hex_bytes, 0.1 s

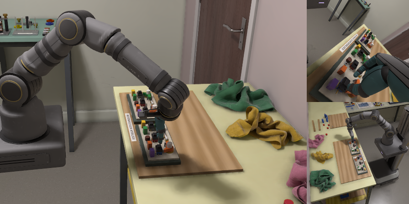R 43 595 1023, 0 100 0, -11 0 99, 10, tips 13 24 104, 13 55 106, 5 37 62. Base. Camera 676, 2 43 90, 100 -4 0

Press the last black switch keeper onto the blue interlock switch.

8037FB732800800800ACB8007BA800805847800800800800800800800
